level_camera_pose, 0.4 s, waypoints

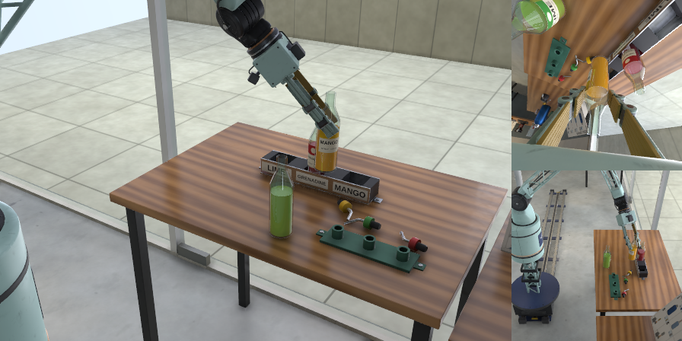R 175 517 1267, 63 77 -7, 10 1 100, 57. Base. Camera 747, 0 46 89, 100 1 0
R544629567563577493510501600057 B500500500

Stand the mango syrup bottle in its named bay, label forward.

R560635574556576467551500586048
